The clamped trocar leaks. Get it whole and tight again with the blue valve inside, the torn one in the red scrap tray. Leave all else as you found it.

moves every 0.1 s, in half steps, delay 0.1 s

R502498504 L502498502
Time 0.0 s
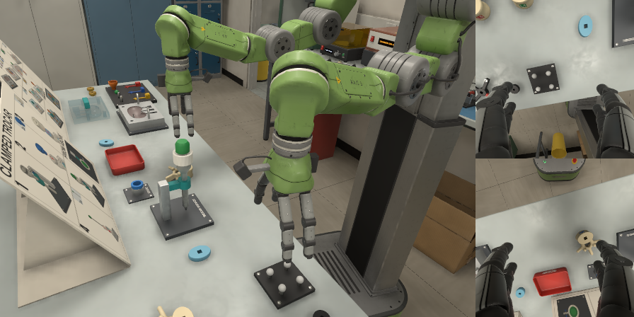C531 R463600468500600500526500403126t518426647i518574647m482574647r482426647e529553506 L522600365500600500474500597126t518574647i518426647m482426647r482574647e580548416

R502492504 L502492504
R502480502e498480498 L502478504e498482498
R502462502e498464498 L500462504e496466498
R502446504e496452498 L500448502e496452498
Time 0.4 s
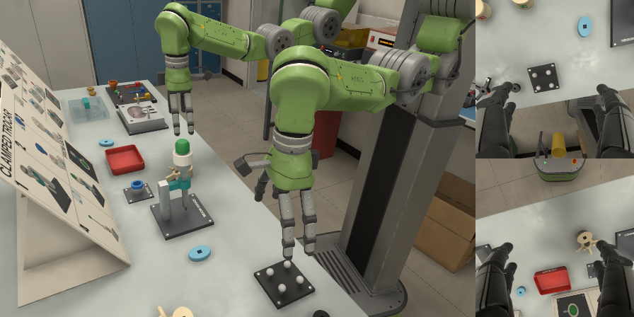C531 R463596468500600500526500403126t518426647i518574647m482574647r482426647e529550506 L522596365500600500474500597126t518574647i518426647m482426647r482574647e580544416

R502446504e496452498 L502448504e496452498
R502452504e496452498 L502450504e498454498
R502458504e498454500 L502456502e498458498
R502466504e498458500 L502466502e498462498
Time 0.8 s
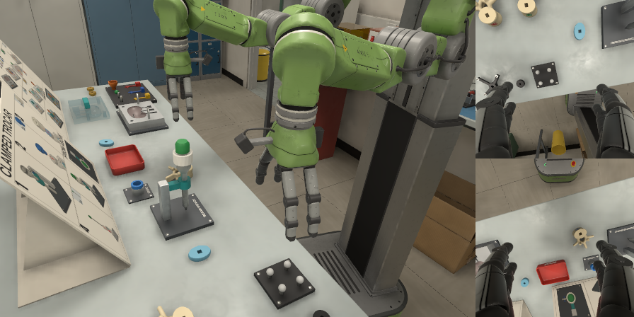C531 R463586468500600500526500403126t518426647i518574647m482574647r482426647e529540506 L522586365500600500474500597126t518574647i518426647m482426647r482574647e580535415

R502482502e498474500 L502482502e498476498
hold
hold
hold
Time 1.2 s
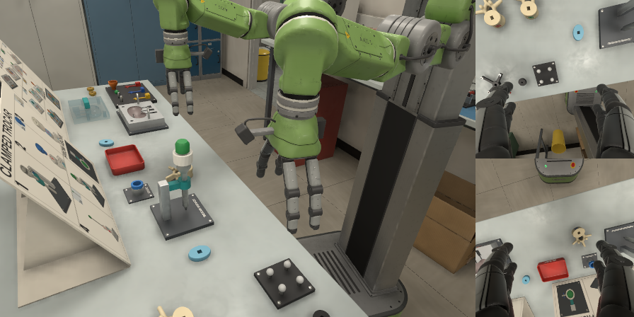C531 R463584468500600500526500403126t518426647i518574647m482574647r482426647e529537506 L522584365500600500474500597126t518574647i518426647m482426647r482574647e580532416

hold
R505494522500512500500
R509492543500522500500 L502496504
R512488569498532500500
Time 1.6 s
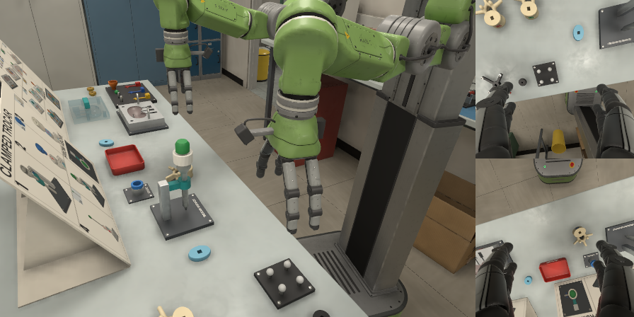C531 R464583473500600500516500401126t518426647i518574647m482574647r482426647e530539508 L522584365500600500474500597126t518574647i518426647m482426647r482574647e580532416

R515486591500536500500
R515482607500540500500
R518482615500540500500
R518482617500540498500
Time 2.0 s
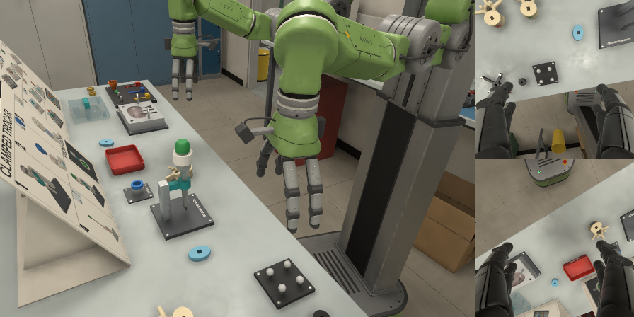C531 R466580492499600499492499400126t518426647i518574647m482574647r482426647e535543519 L522584365500600500474500597126t518574647i518426647m482426647r482574647e580531416

R518484615502540498500
R515484607502536498500
R513486595502530498500
R510488569502520498500
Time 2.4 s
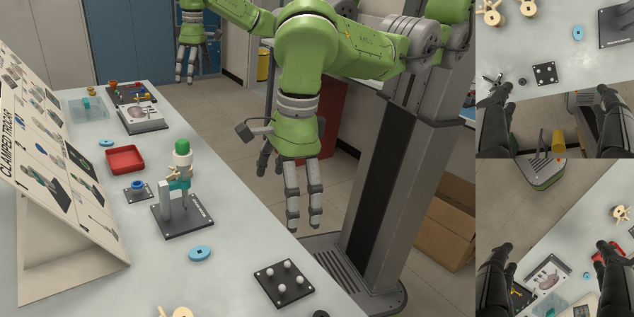C531 R469577513499600499467499405126t518426647i518574647m482574647r482426647e540543529 L522584365500600500474500597126t518574647i518426647m482426647r482574647e580531415

R508494547502510498500
R505496524
Re515458504
hold
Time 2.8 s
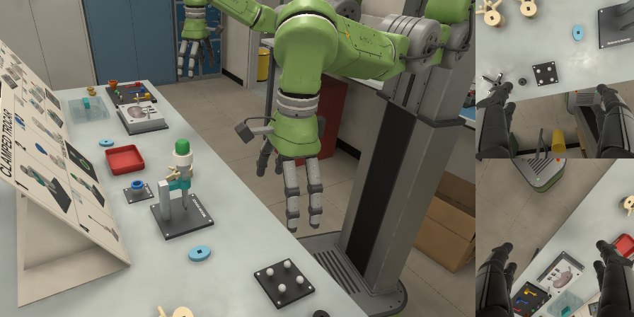C531 R470576519500600500463500407126t518426647i518574647m482574647r482426647e541541531 L522584365500600500474500597126t518574647i518426647m482426647r482574647e580531415

hold
R502498502500502500500
B501501501
B506505508
